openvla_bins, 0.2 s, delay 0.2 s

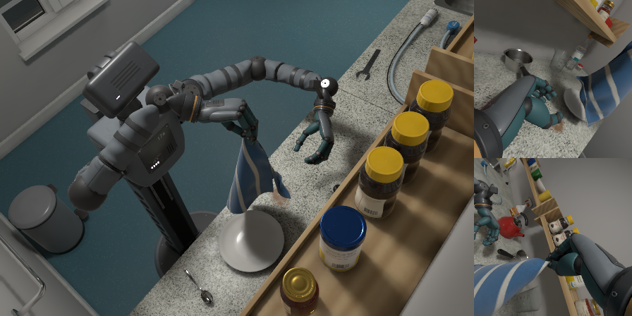R 32 -51 980, 57 69 44, 82 -50 -28, 0, tips 14 45 124, 22 50 126, 4 44 124, -13 47 121, -28 49 110. L 198 -13 1265, -67 72 18, -55 -64 53, 36, tips 15 -21 124, 21 -73 125, 4 -73 125, -12 -73 121, -27 -75 109. Camera 2136, -14 -56 -82

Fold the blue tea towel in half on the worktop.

126 127 129 125 116 111 0 128 128 128 128 128 128 128 128 128 128 128 128 128 128 128 128 128 128 128 128 128 97 128 128 128 128 128 128 128 128 128 128 128 128 128 128 128
